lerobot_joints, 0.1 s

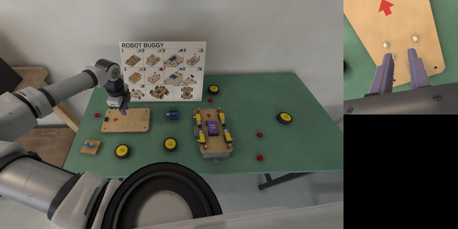R joints -73 102 101 110 83 75 69, 682 155 90, 0 0 -100, 97 -25 0, 22. Torso joints 652. Base. Head -7 54. Camera 242 -9 634, 58 -7 -81, -13 -99 0
{"j1.pos": -72.9, "j2.pos": 101.9, "j3.pos": 101.4, "j4.pos": 110.5, "j5.pos": 82.8, "j6.pos": 75.4, "j7.pos": 69.3, "grip.pos": 20, "t1.pos": 652.3, "forward.pos": 0.0, "left.pos": 0.0, "turn_left.pos": 0.0, "pan.pos": -7.4, "tilt.pos": 54.3}

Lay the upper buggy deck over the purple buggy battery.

{"j1.pos": -72.6, "j2.pos": 100.7, "j3.pos": 103.0, "j4.pos": 110.5, "j5.pos": 84.4, "j6.pos": 74.3, "j7.pos": 68.9, "grip.pos": 56, "t1.pos": 652.3, "forward.pos": 0.2, "left.pos": 0.1, "turn_left.pos": 0.0, "pan.pos": -7.3, "tilt.pos": 54.3}
